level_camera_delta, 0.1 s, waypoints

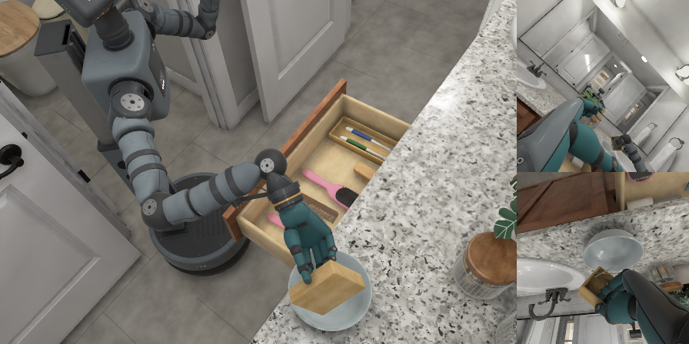R -12 773 250, 11 -6 -99, 47 88 0, 0, tips 16 41 124, 22 55 126, 3 53 125, -12 50 122, -28 51 110. L -153 633 950, -11 -4 -99, -96 28 10, 96, tips 15 12 123, 21 -106 124, 4 -106 125, -13 -107 122, -28 -104 102. Camera 1158, -11 84 53, 99 14 0

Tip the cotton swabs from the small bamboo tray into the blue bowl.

R501506513478498500500t498535481i498477488m501492496r501494497l500501500 L500500500500500500500
